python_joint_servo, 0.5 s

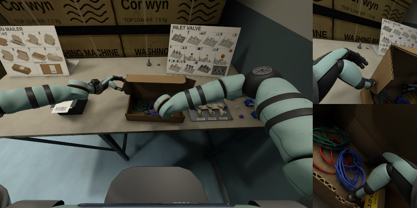R joints 85 33 -98 107 64 -90 137, 458 -27 894, 3 0 -100, 100 -4 3, 80, tips 13 -7 104, 18 85 105, 3 85 106. L joints 63 73 -78 106 41 -2 112, 526 159 1008, 4 -86 -50, -100 -5 -1, 38, tips 11 -15 104, 18 -66 106, 3 -67 105. Torso joints 293. Base. Head 0 49. Camera 106 2 1414, 60 0 -80, 0 -100 0
right.servo_j([1.476, 0.574, -1.706, 1.872, 1.109, -1.575, 2.399])
right.gripper.move(0.080)
right.move_thumb(0.013, -0.007, 0.104)
right.move_index(0.018, 0.085, 0.105)
right.move_middle(0.003, 0.085, 0.106)
left.servo_j([1.096, 1.279, -1.365, 1.842, 0.715, -0.036, 1.957])
left.gripper.move(0.038)
left.move_thumb(0.011, -0.015, 0.104)
left.move_index(0.018, -0.066, 0.106)
left.move_middle(0.003, -0.067, 0.105)
torso.move(0.293)
base.move(0.000, 0.000, 0.000)
head.move(0.000, 0.852)

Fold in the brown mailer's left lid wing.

right.servo_j([1.464, 0.569, -1.707, 1.845, 1.113, -1.538, 2.364])
right.gripper.move(0.077)
right.move_thumb(0.014, -0.003, 0.104)
right.move_middle(0.004, 0.088, 0.105)
left.servo_j([1.060, 1.175, -1.272, 1.835, 0.735, -0.164, 1.977])
left.gripper.move(0.029)
left.move_thumb(0.013, -0.024, 0.103)
left.move_index(0.018, -0.059, 0.105)
left.move_middle(0.003, -0.063, 0.104)
